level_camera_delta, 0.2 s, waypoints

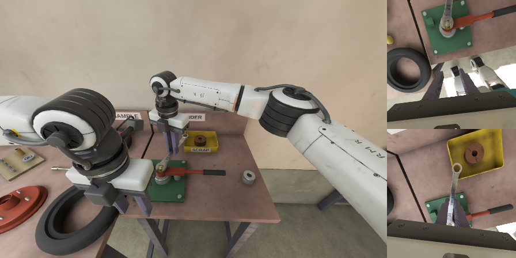R -82 374 361, 0 100 0, 90 0 -44, 17. L -141 344 136, 0 100 0, 99 1 -11, 50. Base. Camera 454, 0 60 80, 100 0 0

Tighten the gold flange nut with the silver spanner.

R509500495500515500483 L500500500500500500500 B500500500
